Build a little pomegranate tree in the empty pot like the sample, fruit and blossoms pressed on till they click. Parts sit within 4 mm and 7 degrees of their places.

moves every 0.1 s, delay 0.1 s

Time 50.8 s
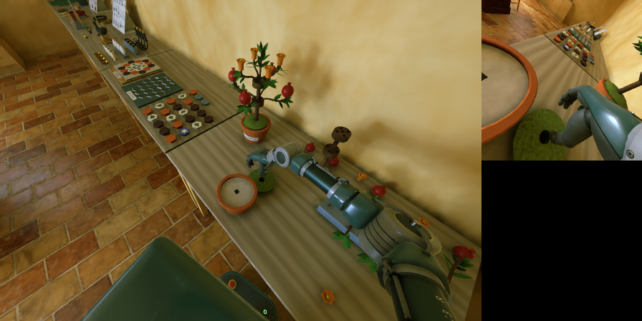C552 R519655359497600503432496574052t515514624i523580625m506581625r490540565l479539559e578593272

R499514499
R499520499t500497500
R499520499501500500500
R499516499
R500512499
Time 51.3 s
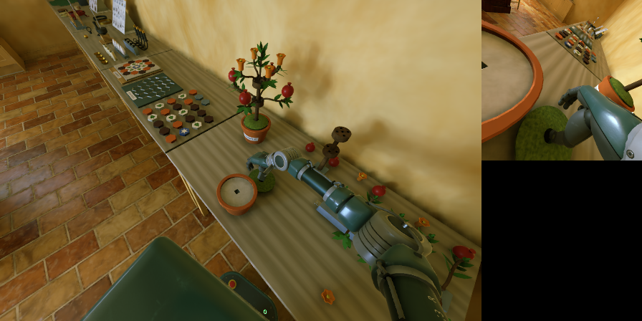C552 R519662359497600503432496574054t515513624i523581625m506581625r490540566l479539560e576596271

R499506500
R499503500
hold
hold
hold
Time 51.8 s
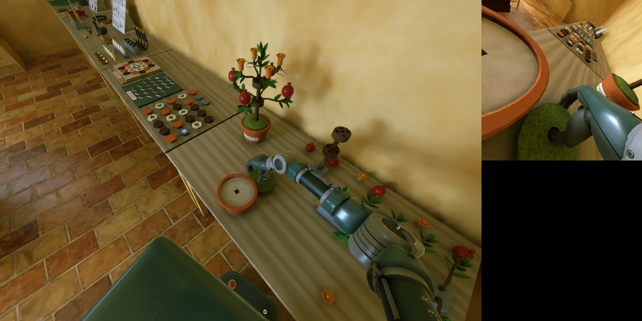C552 R519666359497600503432496574054t515513624i523581625m506581625r490540566l479539560e575598271

Rt500505500i500495500m500495500
hold
Rt500505500i500495500m500495500
Rt500504500i500495500m500495500
Rt500499500i500495500m500499500
Ri500495500
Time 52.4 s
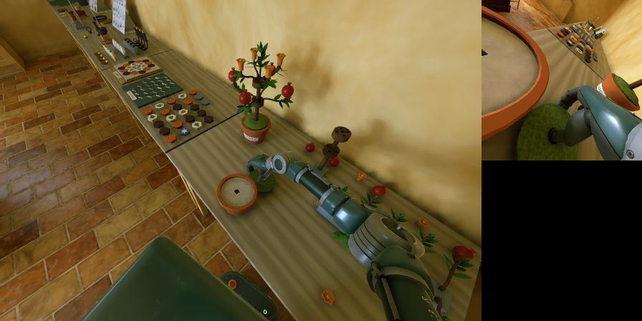C552 R519666359497600503432496574044t515516625i523575625m506576626r490540566l479539560e574598271

Rt500505499i500499500m500497499r500500499l500500499
Rt501512498i500498499m500495498r500500497l500500498
Rt501517497i499496499m500493498l501500497
Ri499494499m500493498r500500497
R499499499t501515498i499493499m500492498r500500497l501501497
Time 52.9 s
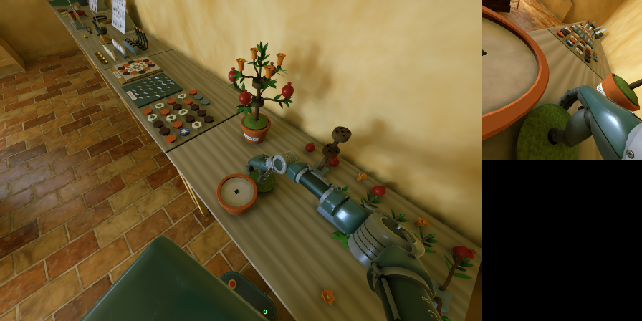C552 R519666359497600503432496574042t515518624i523574625m506575625r490540564l479539558e575598271

R499498499r500500497
R499493499r500500497l501500498
R499485499r500501497l500500498e507491503
R499484499
R500490499r500501497l500500498
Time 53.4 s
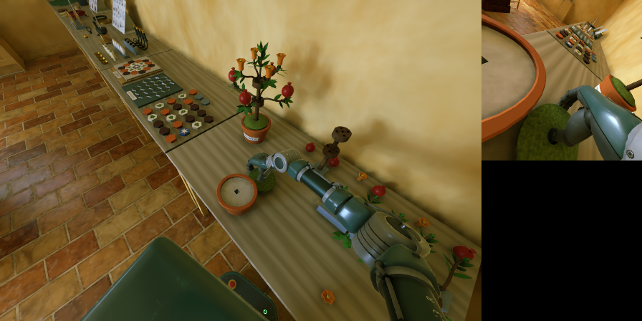C552 R519662359497600503432496574042t515518624i523573625m506575625r490541559l479540554e576596271

R499497499
Rr500501498l500501498
hold
hold
Rr499501499l500501499
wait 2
R498500499
hold
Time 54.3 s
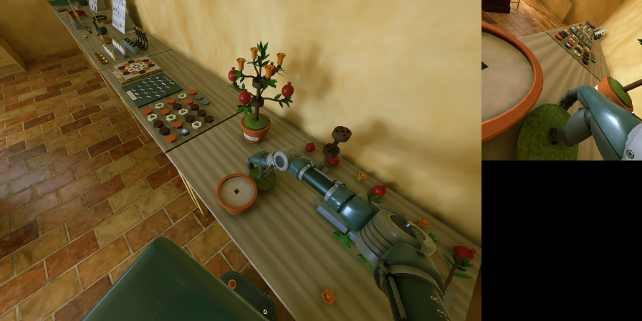C552 R519660359497600503432496574042t515518624i523573625m506575625r489543556l478542551e577594271

hold
hold
R500487499
R500473499
R504456499
R507447495499500499500
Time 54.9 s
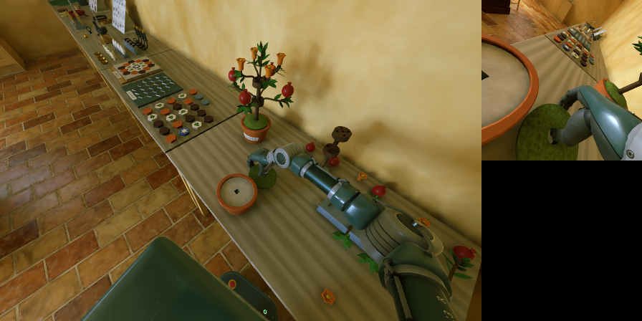C552 R519654358497600503432496574042t515518624i523573625m506575625r489543556l478542551e579593271

R509443487497500498500e523469500
R504447477494500496500
R487464465493500494500
R468482456493500494500
R457499453492500494500
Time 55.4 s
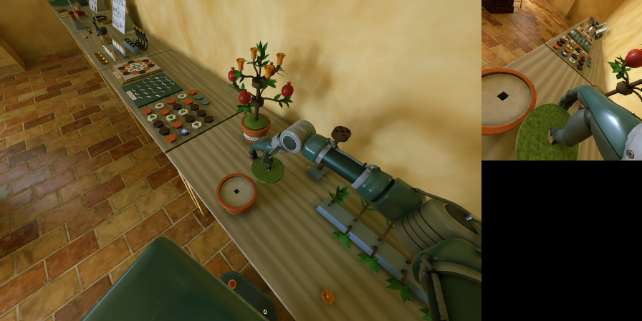C552 R518630348503600497433505574042t515518624i523573625m506575625r489543556l478542551e588579271

R456505456493500494500e487499511
R461510462494500495500e485502511
R469512470496500497500e486505508
R480515481
R489516490
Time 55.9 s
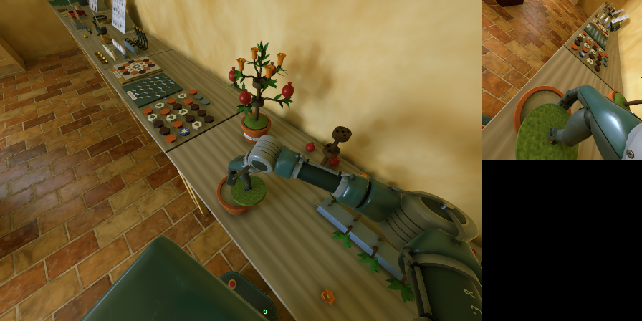C552 R501634329511599487434517573042t515518624i523573625m506575625r489543556l478542551e584580275

R496512496499499500500
hold
R500500500500500500500
hold
hold
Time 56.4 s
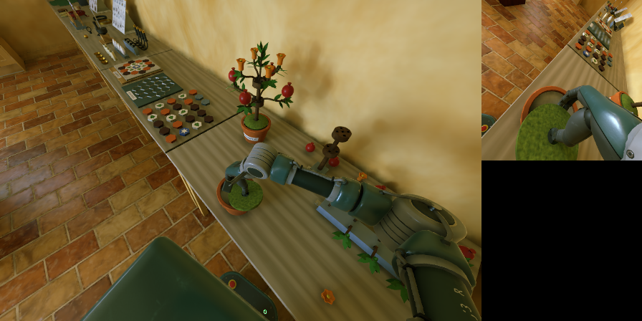C552 R499638327511599487433517573042t515518624i523573625m506575625r489543556l478542551e582582275

R499502499
R499504498
R499507498
R499507499
R499506500
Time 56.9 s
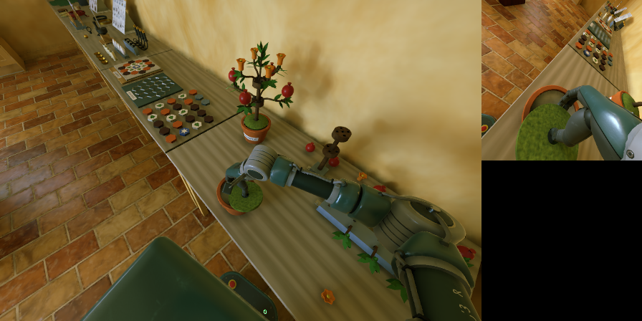C552 R499640327511599487433517573042t515518624i523573625m506575625r489543556l478542551e582583275

R499504499
R499503499
R499503499
hold
hold
R500501499t500507499i500497499m500496499
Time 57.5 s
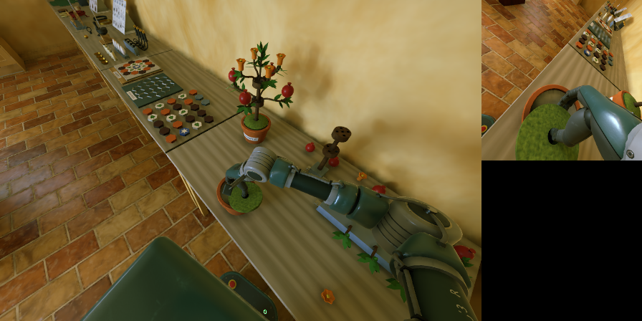C552 R499641327511599487433517573042t515518624i523573625m506575625r489543556l478542551e581584275

R500500499t500501500i500501500m500500501
Rt500499500m500501500
Rt500499500i500502500m500502500
R499500499t500498500i500502500m500502499
R499498499t500497500i500503500m500503500
R498492500
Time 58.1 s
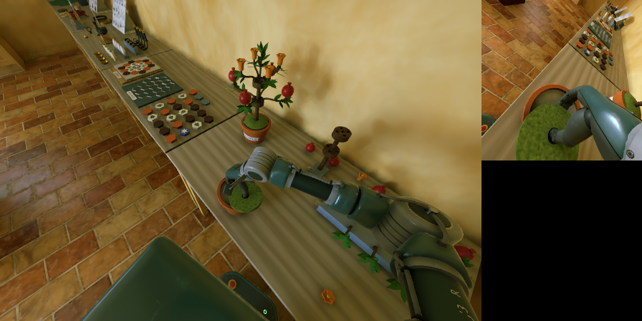C552 R499641327511599487433517573046t515515624i524576625m506577625r489543556l478542551e582584274

R497484502t500499500i500503500r500500503l501499503
R496479503r500499503l500499503
R495479503r500498507l501498506
R497486501r500499504
Rl500500503
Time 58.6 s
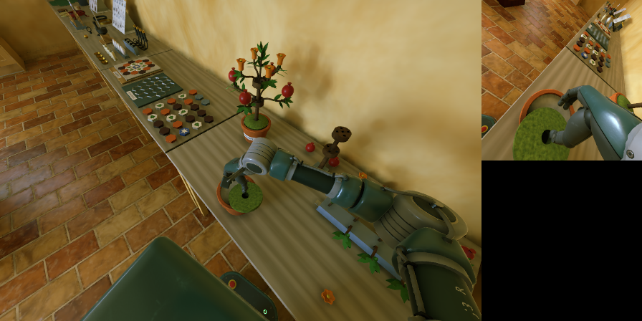C552 R498633328511599487433517573051t515513624i524579625m506579625r490541561l478540556e581581276

Rr500500502l500500502
hold
Rr500500502l501499502
R501498498501500500500t500505500i500495500m500495500r500499503
R504494494503500502500
R507491491505500505500t500505500i500495500m500495500
